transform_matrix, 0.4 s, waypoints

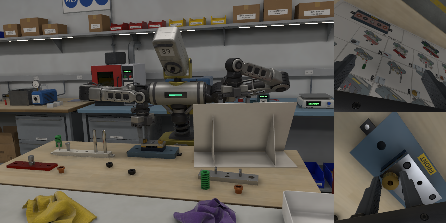R 309 -118 77, 0 0 -100, -89 46 0, 32. L 270 300 207, 0 0 -100, -33 95 0, 110. Base. Camera 1576 312 467, -95 -23 -19, -23 97 -4
right matrix: -0.456 -0.890 -0.003 0.309 -0.890 0.456 0.003 -0.118 -0.001 0.004 -1.000 0.077; gripper: 0.032
left matrix: -0.945 -0.327 0.002 0.270 -0.327 0.945 0.005 0.300 -0.003 0.004 -1.000 0.207; gripper: 0.110
base: 0.000 0.000 0.000

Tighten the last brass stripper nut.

right matrix: -0.688 -0.726 -0.001 0.309 -0.726 0.688 0.004 -0.117 -0.002 0.004 -1.000 0.078; gripper: 0.000
left matrix: -0.945 -0.327 0.001 0.270 -0.327 0.945 0.004 0.300 -0.003 0.003 -1.000 0.207
